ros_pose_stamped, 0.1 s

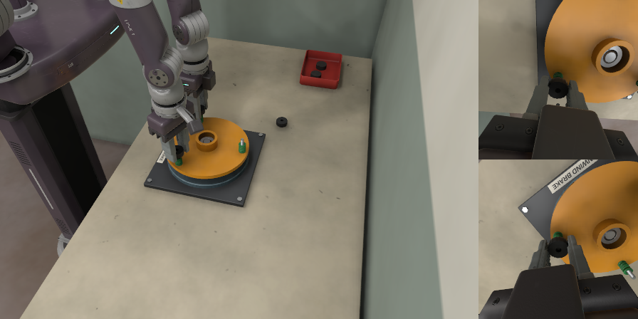R 398 -113 101, 0 0 -100, 29 96 0, 31. L 380 42 101, 0 0 -100, 0 -100 0, 31. Base. Camera 757 -650 737, -25 64 -73, 93 36 0
right_pose: {position: {x: 0.3976, y: -0.1132, z: 0.1008}, orientation: {x: -0.147, y: -0.989, z: 0.001, w: 0.002}}
right_gripper: {position: 0.0307}
left_pose: {position: {x: 0.3798, y: 0.0419, z: 0.1005}, orientation: {x: 1.000, y: -0.001, z: 0.000, w: 0.000}}
left_gripper: {position: 0.0306}
base: {forward: 0.0000, left: 0.0000, turn_left: 0.000}

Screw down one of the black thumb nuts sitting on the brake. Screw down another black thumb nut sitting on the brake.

right_pose: {position: {x: 0.3978, y: -0.1139, z: 0.1010}, orientation: {x: -0.165, y: -0.986, z: 0.001, w: 0.002}}
right_gripper: {position: 0.0005}
left_pose: {position: {x: 0.3799, y: 0.0412, z: 0.1008}, orientation: {x: 1.000, y: -0.018, z: 0.000, w: 0.000}}
left_gripper: {position: 0.0010}
base: {forward: 0.0000, left: -0.0001, turn_left: 0.000}
